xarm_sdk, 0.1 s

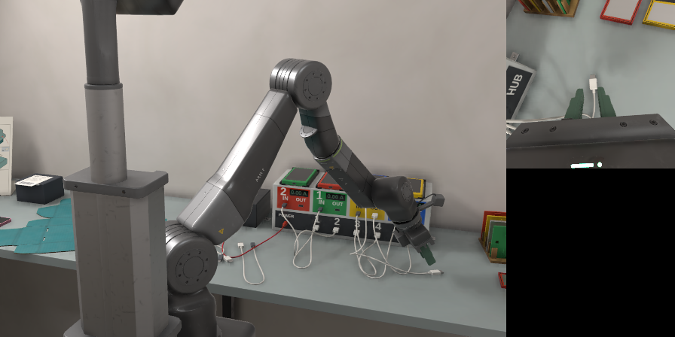R 520 -475 53, 37 -42 -83, -87 -46 -16, 23. Base. Camera -848 -440 641, 92 29 -27, 31 -95 1
arm.set_servo_cartesian([520.1, -474.6, 52.8, -169.4, -32.4, -67.8])
arm.set_gripper_position(181)
base.move(0.0, 0.0, 0.0)

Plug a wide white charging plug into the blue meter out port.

arm.set_servo_cartesian([524.7, -482.7, 34.8, -169.4, -32.3, -68.3])
base.move(0.1, 0.0, 0.0)
